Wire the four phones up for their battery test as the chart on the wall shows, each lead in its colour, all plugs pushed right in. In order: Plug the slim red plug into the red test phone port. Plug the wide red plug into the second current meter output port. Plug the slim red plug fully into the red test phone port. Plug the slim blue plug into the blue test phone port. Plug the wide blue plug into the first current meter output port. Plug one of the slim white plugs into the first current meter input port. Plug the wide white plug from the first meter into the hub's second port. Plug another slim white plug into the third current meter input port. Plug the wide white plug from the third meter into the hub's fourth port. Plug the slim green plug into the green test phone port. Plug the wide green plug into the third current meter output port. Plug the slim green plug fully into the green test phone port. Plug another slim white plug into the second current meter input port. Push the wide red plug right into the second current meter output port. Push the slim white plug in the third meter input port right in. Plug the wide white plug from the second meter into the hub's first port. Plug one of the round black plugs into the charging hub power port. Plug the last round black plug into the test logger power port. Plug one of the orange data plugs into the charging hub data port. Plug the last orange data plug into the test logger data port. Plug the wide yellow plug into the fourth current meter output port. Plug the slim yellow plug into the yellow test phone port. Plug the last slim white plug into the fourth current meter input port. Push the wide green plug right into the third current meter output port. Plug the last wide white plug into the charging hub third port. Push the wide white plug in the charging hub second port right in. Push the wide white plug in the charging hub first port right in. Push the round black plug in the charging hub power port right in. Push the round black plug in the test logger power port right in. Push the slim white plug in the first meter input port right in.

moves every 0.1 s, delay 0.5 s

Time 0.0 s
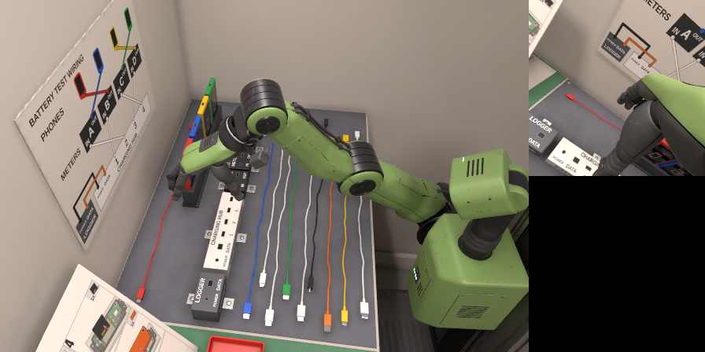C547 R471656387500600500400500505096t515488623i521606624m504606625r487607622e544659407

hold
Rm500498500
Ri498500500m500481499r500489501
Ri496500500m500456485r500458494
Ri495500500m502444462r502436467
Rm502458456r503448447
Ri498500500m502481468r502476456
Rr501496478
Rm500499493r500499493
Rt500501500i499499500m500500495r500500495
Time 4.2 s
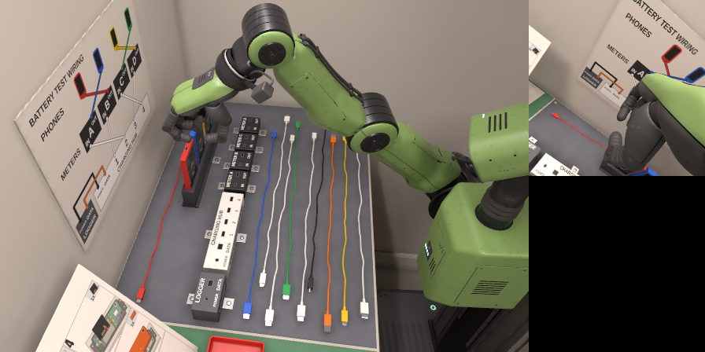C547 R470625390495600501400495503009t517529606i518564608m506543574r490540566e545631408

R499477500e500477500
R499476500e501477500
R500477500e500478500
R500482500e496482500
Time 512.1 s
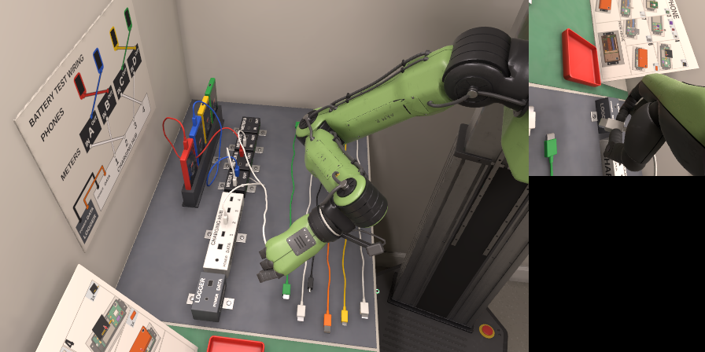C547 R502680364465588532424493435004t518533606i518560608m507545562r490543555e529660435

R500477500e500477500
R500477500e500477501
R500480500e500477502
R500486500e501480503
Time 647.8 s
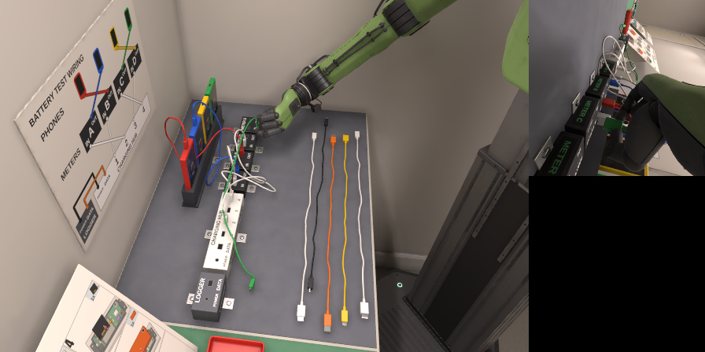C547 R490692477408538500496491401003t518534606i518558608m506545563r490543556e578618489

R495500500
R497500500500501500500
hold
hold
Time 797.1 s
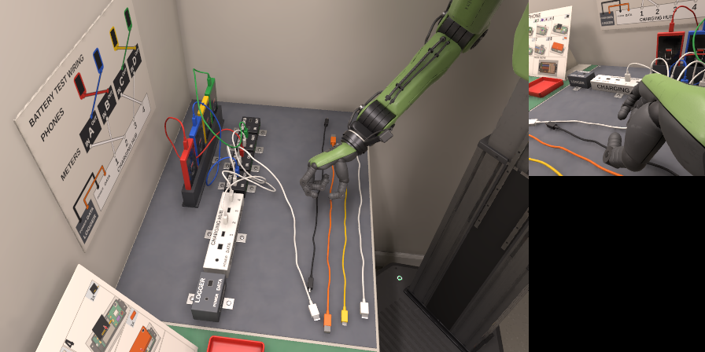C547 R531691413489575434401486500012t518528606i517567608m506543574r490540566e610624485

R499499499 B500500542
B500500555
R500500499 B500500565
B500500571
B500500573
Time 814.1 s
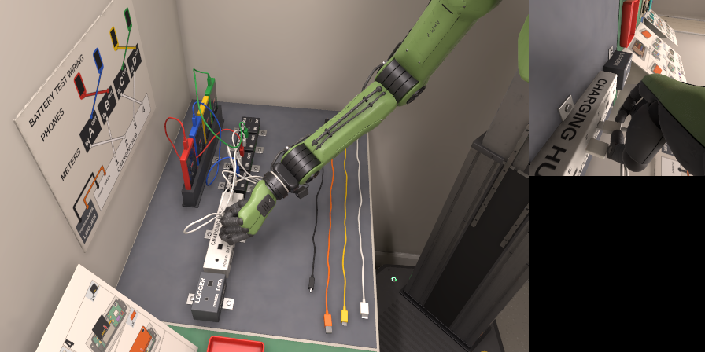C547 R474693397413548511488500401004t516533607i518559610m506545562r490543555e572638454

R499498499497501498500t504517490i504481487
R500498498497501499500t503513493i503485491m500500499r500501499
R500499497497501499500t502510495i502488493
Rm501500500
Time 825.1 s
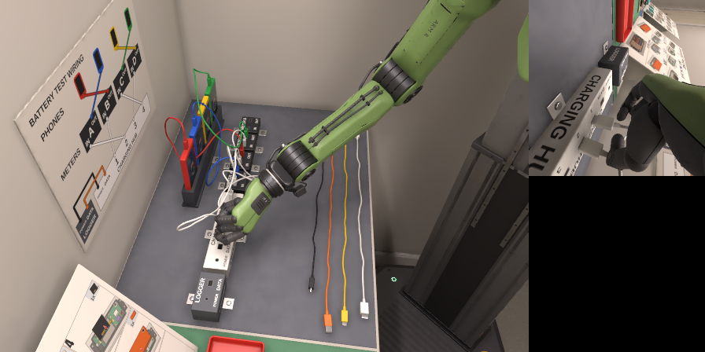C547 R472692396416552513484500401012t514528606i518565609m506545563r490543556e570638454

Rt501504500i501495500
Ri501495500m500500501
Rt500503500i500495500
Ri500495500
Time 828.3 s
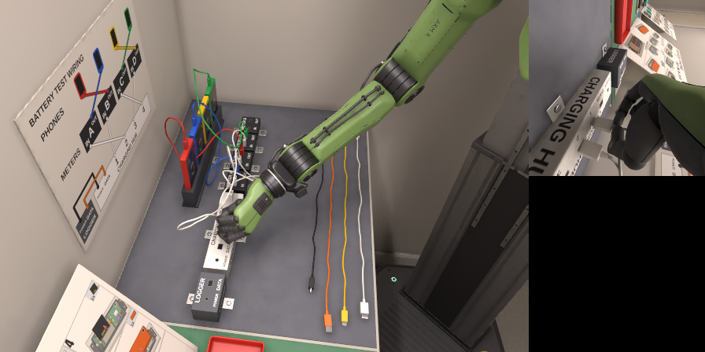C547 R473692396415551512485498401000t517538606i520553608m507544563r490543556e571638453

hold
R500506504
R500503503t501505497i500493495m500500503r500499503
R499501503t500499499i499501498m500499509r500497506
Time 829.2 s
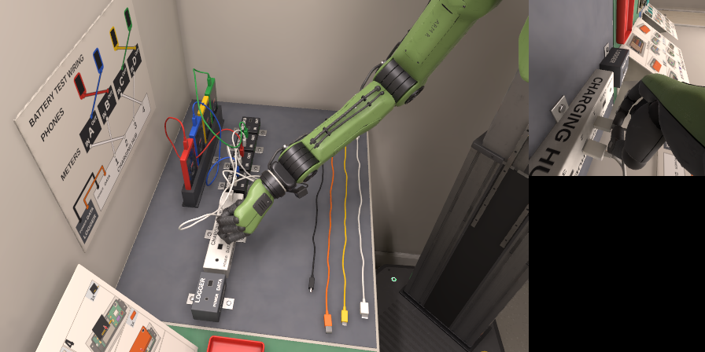C547 R473693396416552513485499401000t517538606i520554608m507544564r490542557e571638454

R507499498i500499500
Rm500500502
hold
hold
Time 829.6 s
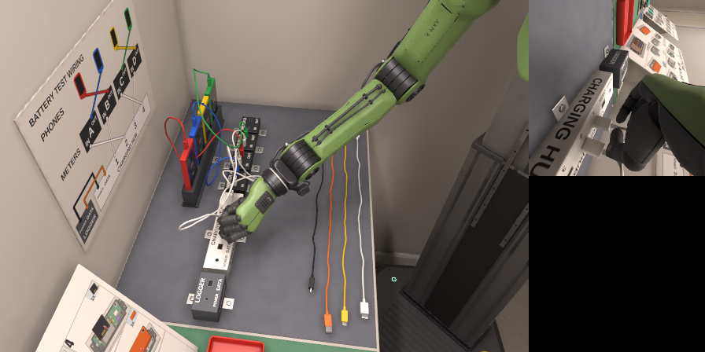C547 R474692397416552512485500401004t517534606i518561608m507544572r490540565e572638455

R513498499502498500500t500498500i500502500
R525497499505496500500
R530495503513493501500t500498500
R527494507521491502500
R521494510525491501500
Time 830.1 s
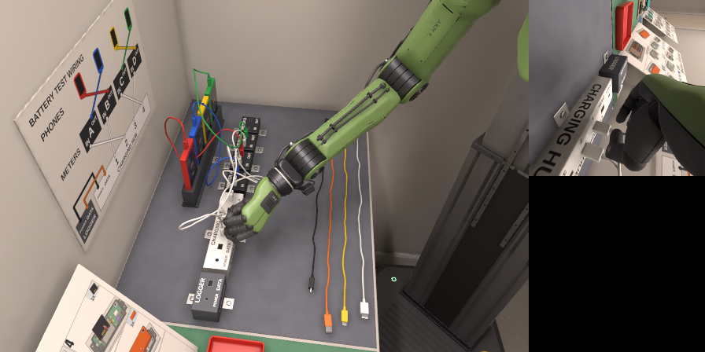C547 R477691396416553512486500401004t517533606i518561608m507544574r490540566e574638456

R515494510526490500500
R512493510526490500500
R511493511525489499500
R511492511525489498500
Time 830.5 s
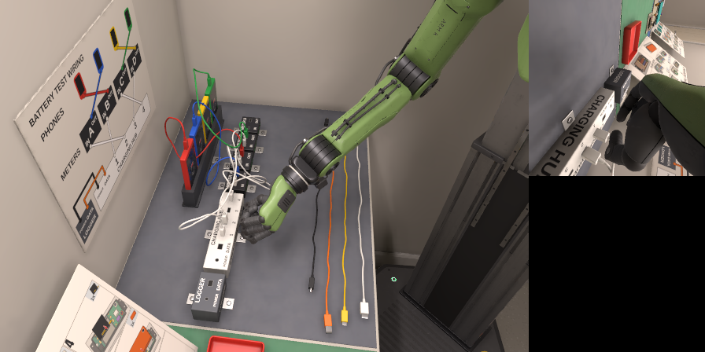C547 R487689397415550513493513401007t517531606i518563608m507544575r490540566e580638459

R512491511525488497500
R513490510524487496500
R515489509523487494500
R519487508523487492500
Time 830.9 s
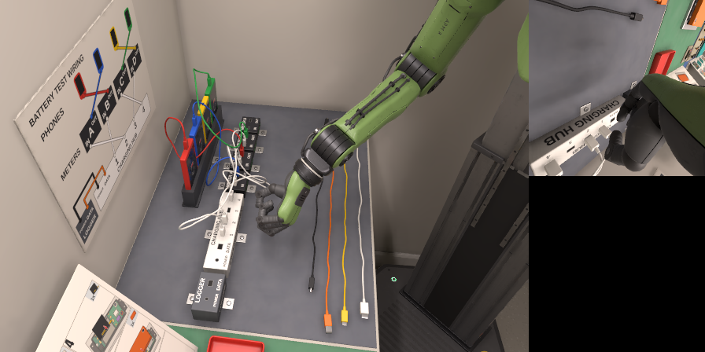C547 R493686401412544518507549413007t517531606i518563608m507544575r490540566e584638461

R522486507521487491500
R520488504515491492500
R514491501508495494500
R507495500504498497500
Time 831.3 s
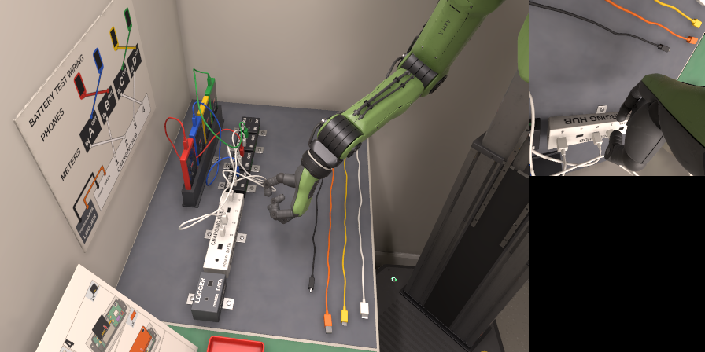C547 R499683406411542517524576440007t517531606i518563608m507544575r490540566e585638461

hold
hold
hold
R500499500
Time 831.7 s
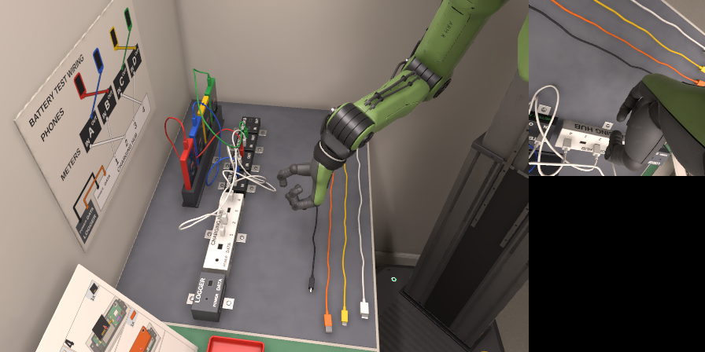C547 R508677408414549514542584466007t517531606i518563608m507544575r490540566e586639458

R500496500500500500500e500496500
R500491500e500491500
R500489500e500488500
R500493500e500492500
hold
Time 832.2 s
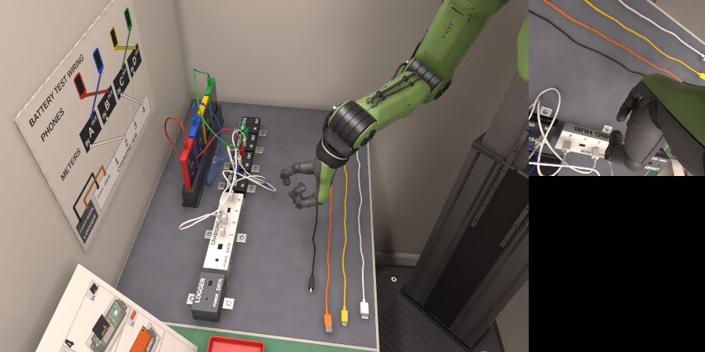C547 R509677408414550514544584468007t517531606i518563608m507544575r490540566e587639457

hold
hold
hold
B500500495
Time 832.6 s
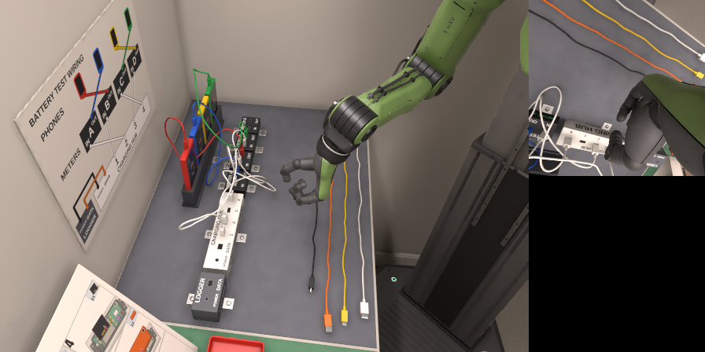C547 R509674408414550514544584468007t517531606i518563608m507544575r490540566e587636457

B500500485
B500500471
B500500458
B500500447
R501500501 B500500437
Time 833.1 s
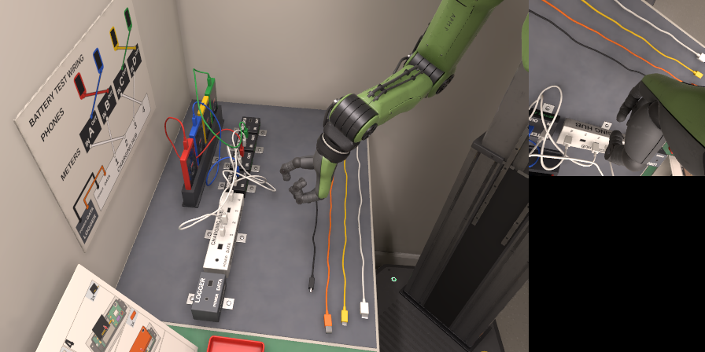C547 R509673408414550514544584468007t517531606i518563608m507544575r490540566e587635457

B500500430
B500500426
R500499501 B500500424
B500500424
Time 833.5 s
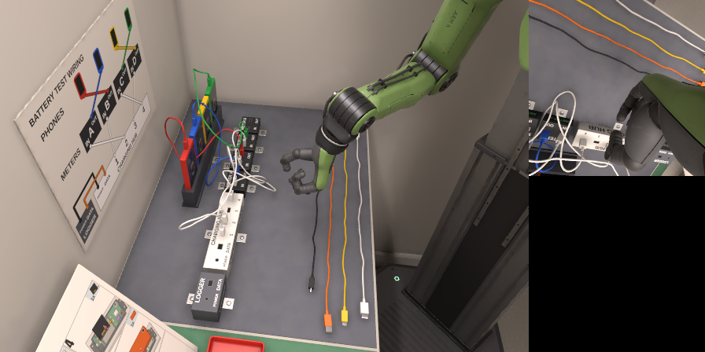C547 R509673417416550520541584465007t517531606i518563608m507544575r490540566e591635460

R500500500 B500500428
B500500433
B500500441
B500500451
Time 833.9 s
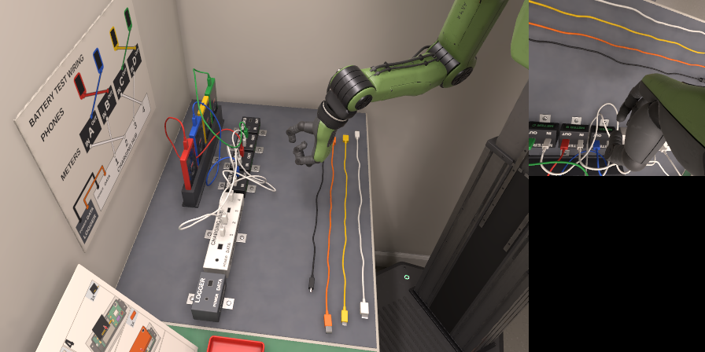C547 R514673441421550537533584458007t517531606i518563608m507544575r490540566e602635467

B500500463
B500500476
R499500499 B500500490
hold
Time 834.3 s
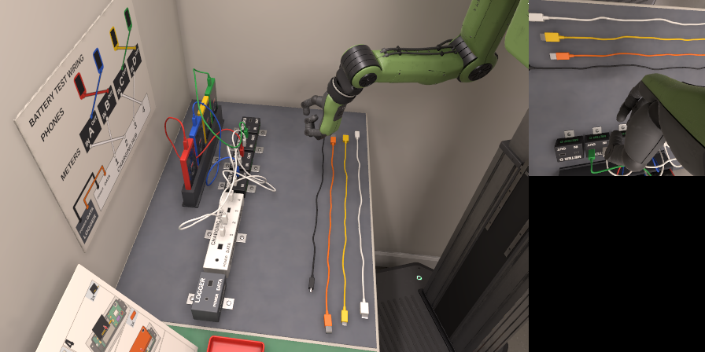C547 R523673466431550553524584451007t517531606i518563608m507544575r490540566e615635472

hold
hold
hold
R499508500501498495500
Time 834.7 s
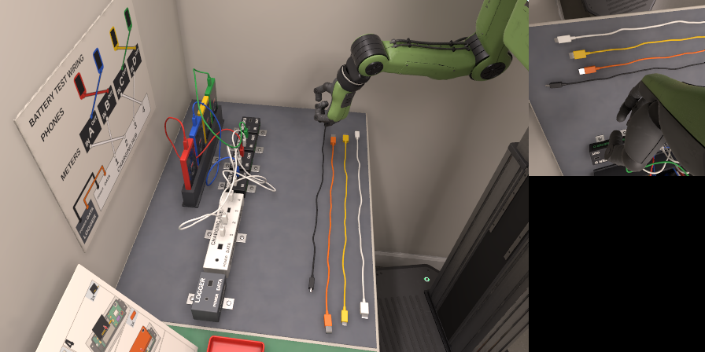C547 R531673478438550560518584449007t517531606i518563608m507544575r490540566e623635473

R498517500503495489500
R499524503505491482500
R500527506506488478500
R502526511506487476500
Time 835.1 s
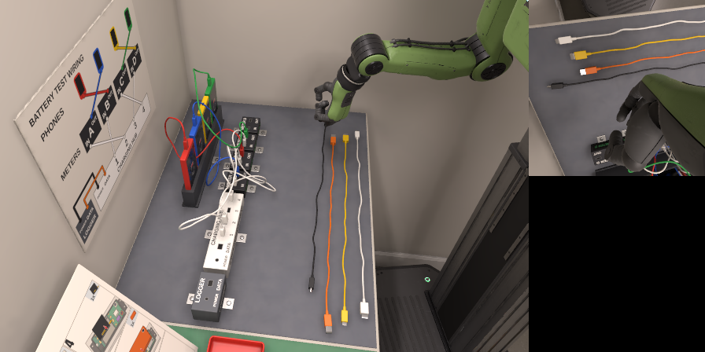C547 R531673478438550561518584449007t517531606i518563608m507544575r490540566e623635473

R505523514505487475500
R507519517504487474500
R508517520503488474500
R509516523502490474500
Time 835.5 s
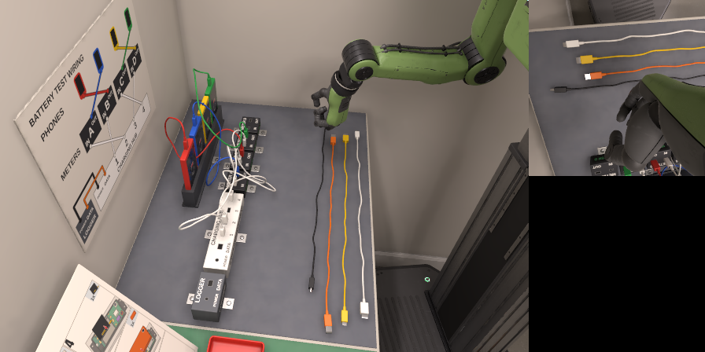C547 R531680478442556558534582454007t517531606i518563608m507544575r490540566e617637470

R509514524500492473500
R510513523499494473500
R510512522497496473500
R509512516496499476500
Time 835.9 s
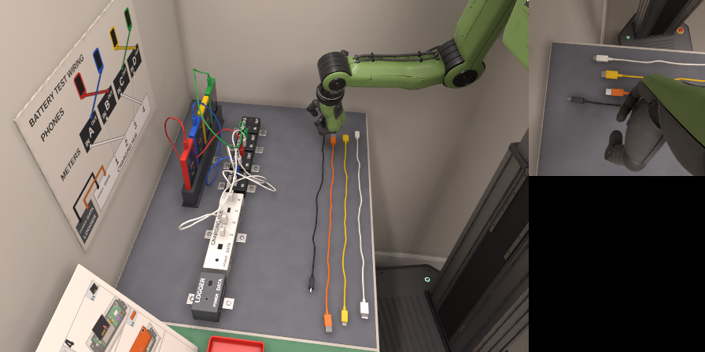C547 R533690484454571553569566470007t517531606i518563608m507544575r490540566e606637469

R507511510495502479500
R506508503496503485500
R504504500498503492500
R503502499
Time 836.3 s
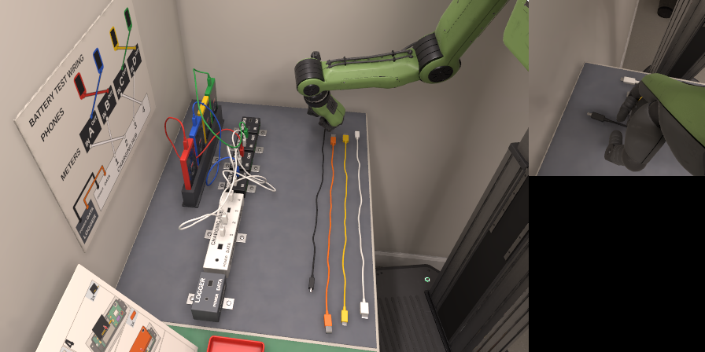C547 R538697493479585549592534482007t517531606i518563608m507544575r490540566e593635472

R501501499500501499500
hold
hold
hold
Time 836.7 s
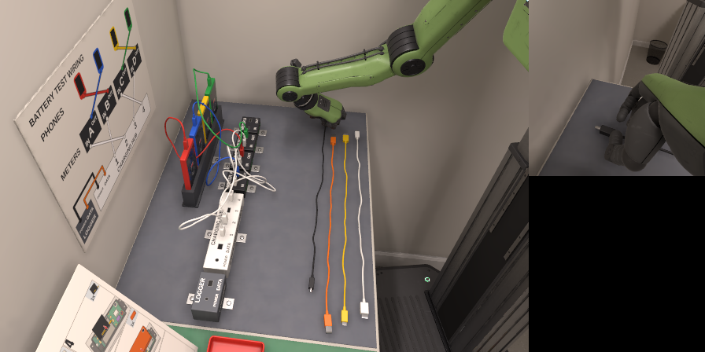C547 R542702498506590543598503479007t517531606i518563608m507544575r490540566e578631471

R500501502
R501503503
R501504504
R501504504
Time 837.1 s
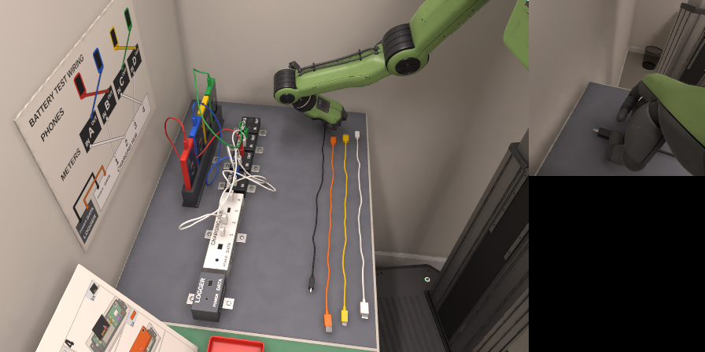C547 R543703498510590542597500478007t517531606i518563608m507544575r490540566e576630471

R500504504
R501503504
R501504503
R500505502
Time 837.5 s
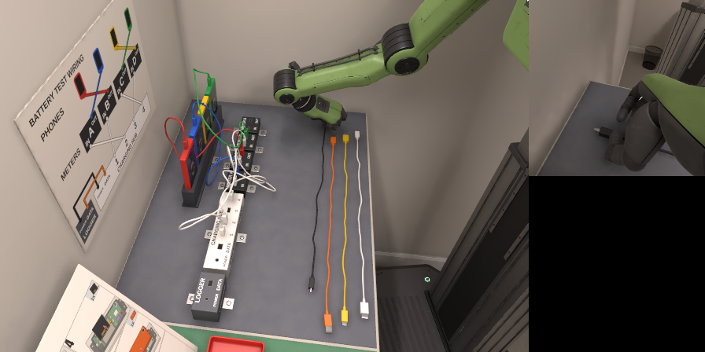C547 R543704498510590542597500478007t517531606i518563608m507544575r490540566e575630471

R500506500
R500506499
R500506499500501500500
R499505500
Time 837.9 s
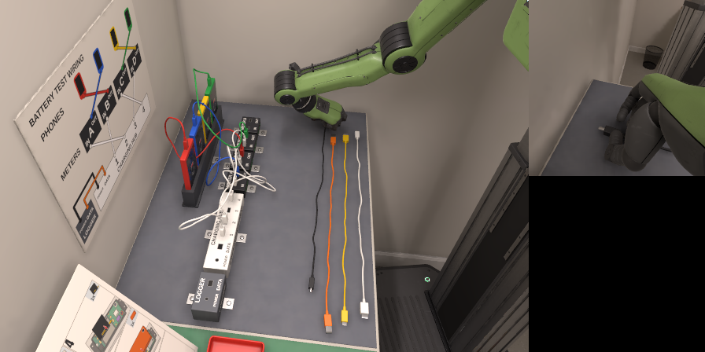C547 R543705500510590542597500478007t517531606i518563608m507544575r490540566e574630471

R499505500
R500504500499500500500
R500504500
hold
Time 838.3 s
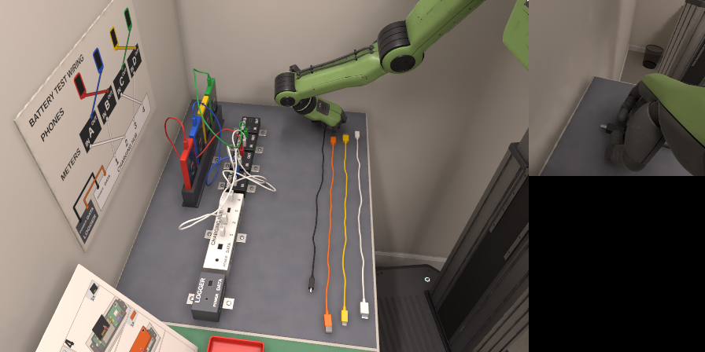C547 R544708501510590542597500477007t517531606i518563608m507544575r490540566e573629471

R500500500500500500500t500499501
hold
Rt500499501i499500500
hold
